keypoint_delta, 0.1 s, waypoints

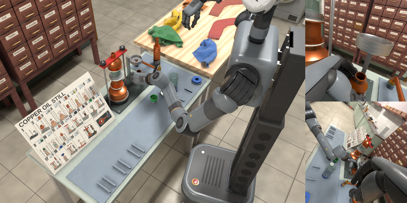R 200 837 1293, 0 100 0, -87 0 -49, 9, tips 17 34 123, 25 60 124, 6 59 125, -13 40 67. L -81 1118 1208, -7 65 76, 100 1 8, 40, tips 17 -17 123, 26 -74 125, 6 -74 124, -13 -42 57. Base. Camera 1956, 0 74 67, 100 0 0

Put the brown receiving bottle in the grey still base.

R501499500495501498503501503t500499500i500501500m500499499r500500499 L488502508485499498513499500t501484497i499508499m500508498r500500500 B500500500
